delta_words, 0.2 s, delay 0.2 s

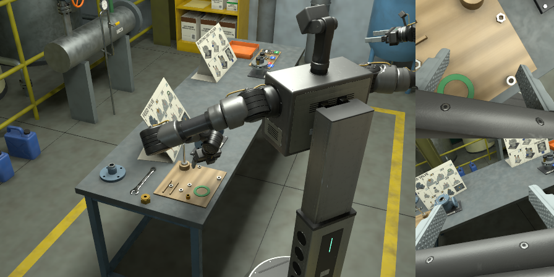R 750 725 1935, -79 29 54, 57 4 82, 110. L -25 1201 1613, -20 87 45, 91 0 41, 89. Base. Camera 2118, 0 55 83, 100 0 0

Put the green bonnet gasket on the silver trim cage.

R right 0 L left 5 down 32 near 47 tipaway 1 ccw 6 B500500500
